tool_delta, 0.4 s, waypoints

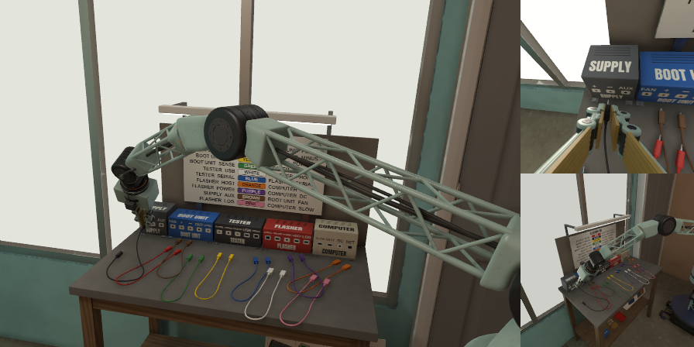R -407 605 1356, -6 81 58, 97 19 -16, 11. Camera 694, 1 28 96, 100 -4 0

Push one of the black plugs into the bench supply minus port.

R508503525501503503489
